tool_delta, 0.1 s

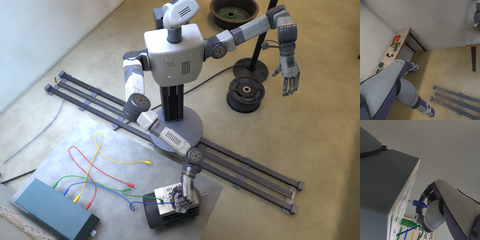R -40 1058 244, -78 36 -50, 51 -9 -86, 2, tips 18 34 106, 18 57 108, 7 45 63, -10 43 56, -22 42 51. L 452 902 754, 0 100 0, -25 0 97, 96, tips 15 12 123, 21 -106 124, 4 -106 125, -13 -107 122, -28 -104 102. Base. Camera 1289, 0 85 53, 100 1 0

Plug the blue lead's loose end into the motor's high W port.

R507499501500500500498t500507496i501493496m500500500r500500500l500500500 L500500500
